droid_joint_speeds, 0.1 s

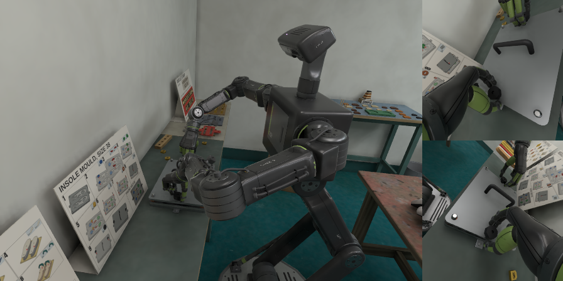R joints 73 79 -97 108 112 -44 -59, 378 -302 59, 0 -1 -100, 32 95 -1, 41, tips 15 19 124, 23 75 126, 7 75 126, -10 40 66, -21 39 60. L joints 81 26 -105 105 52 -43 42, 438 -29 59, 0 0 -100, -59 80 0, 42, tips 15 -18 124, 24 -75 125, 7 -75 125, -10 -40 66, -22 -39 59. Torso joints 434. Base. Camera 417 799 699, -10 -89 -44, -99 9 5

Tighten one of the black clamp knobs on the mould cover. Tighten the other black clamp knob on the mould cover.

[0.00, -0.60, 0.14, -0.74, 0.46, -1.34, -1.89, 0.57, 0.000, 0.000, 0.000, 0.000, 0.000, 0.000, 0.000, 0.000, 0.000, 0.000, 0.000, 0.000, 0.000, 0.000, 0.000, -0.46, -0.30, 0.41, 0.27, -1.05, -1.69, 2.07, 0.56, 0.000, 0.000, 0.000, 0.000, 0.000, 0.000, 0.000, 0.000, 0.000, 0.000, 0.000, 0.000, 0.000, 0.000, 0.000, 0.000, 0.000, 0.000, 0.00]
